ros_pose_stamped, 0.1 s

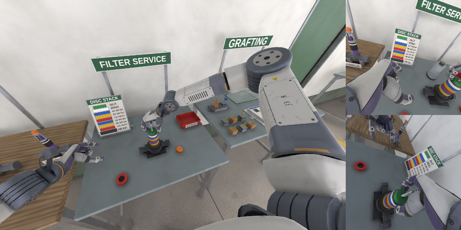R 559 -66 181, 0 -1 -100, 57 82 -1, 50, tips 15 14 125, 24 79 125, 7 79 125, -10 40 66, -22 39 60. L 509 188 190, 25 -72 -64, -94 -33 0, 50, tips 15 -2 124, 15 -92 125, 6 -43 74, -10 -40 66, -22 -39 59. Base. Camera 129 -29 648, 71 -26 -65, -34 -94 0
right_pose: {position: {x: 0.5589, y: -0.0661, z: 0.1808}, orientation: {x: 0.299, y: 0.954, z: -0.003, w: 0.000}}
right_gripper: {position: 0.0495}
right_thumb: {thumb_x: 0.0149, thumb_y: 0.0144, thumb_z: 0.1245}
right_index: {index_x: 0.0235, index_y: 0.0786, index_z: 0.1251}
right_middle: {middle_x: 0.0066, middle_y: 0.0794, middle_z: 0.1251}
right_ring: {ring_x: -0.0099, ring_y: 0.0402, ring_z: 0.0660}
right_little: {little_x: -0.0215, little_y: 0.0392, little_z: 0.0599}
left_pose: {position: {x: 0.5087, y: 0.1883, z: 0.1901}, orientation: {x: 0.740, y: -0.523, z: 0.345, w: 0.244}}
left_gripper: {position: 0.0501}
left_thumb: {thumb_x: 0.0153, thumb_y: -0.0024, thumb_z: 0.1244}
left_index: {index_x: 0.0150, index_y: -0.0915, index_z: 0.1249}
left_middle: {middle_x: 0.0060, middle_y: -0.0434, middle_z: 0.0742}
left_ring: {ring_x: -0.0101, ring_y: -0.0400, ring_z: 0.0662}
left_little: {little_x: -0.0216, little_y: -0.0385, little_z: 0.0594}
base: {forward: 0.0000, left: 0.0000, turn_left: 0.000}

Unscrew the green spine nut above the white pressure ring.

right_pose: {position: {x: 0.5578, y: -0.0657, z: 0.1808}, orientation: {x: 0.417, y: 0.909, z: -0.003, w: -0.004}}
right_gripper: {position: 0.0494}
right_thumb: {thumb_x: 0.0152, thumb_y: 0.0138, thumb_z: 0.1245}
right_middle: {middle_x: 0.0066, middle_y: 0.0793, middle_z: 0.1251}
right_ring: {ring_x: -0.0101, ring_y: 0.0397, ring_z: 0.0660}
right_little: {little_x: -0.0214, little_y: 0.0392, little_z: 0.0599}
left_pose: {position: {x: 0.5086, y: 0.1884, z: 0.1902}, orientation: {x: 0.740, y: -0.523, z: 0.345, w: 0.244}}
left_thumb: {thumb_x: 0.0153, thumb_y: -0.0023, thumb_z: 0.1244}
left_index: {index_x: 0.0154, index_y: -0.0915, index_z: 0.1251}
left_middle: {middle_x: 0.0060, middle_y: -0.0434, middle_z: 0.0749}
left_ring: {ring_x: -0.0102, ring_y: -0.0401, ring_z: 0.0665}
left_little: {little_x: -0.0213, little_y: -0.0385, little_z: 0.0594}
base: {forward: 0.0000, left: -0.0001, turn_left: 0.000}
